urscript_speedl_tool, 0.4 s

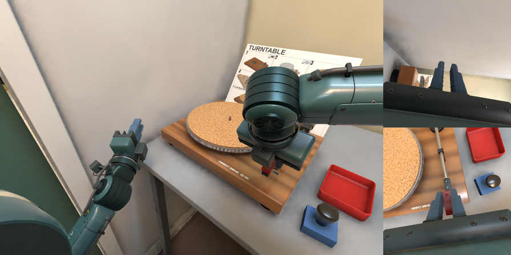R 174 272 287, 37 84 39, 72 0 -69, 17. L -158 297 457, 6 -21 98, -7 -98 -20, 14. Base. Head 26 34. Camera 412, 0 55 83, 100 0 0

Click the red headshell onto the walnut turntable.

speedl(in_tool([0.000, 0.000, 0.000, 0.00, 0.00, 0.00]), a=5) # right
rq_move(254) # right
speedl(in_tool([0.000, 0.000, 0.000, 0.00, 0.00, 0.00]), a=5) # left
rq_move(223) # left
set_base([0.000, 0.000, 0.000])
set_head([0.00, 0.00])
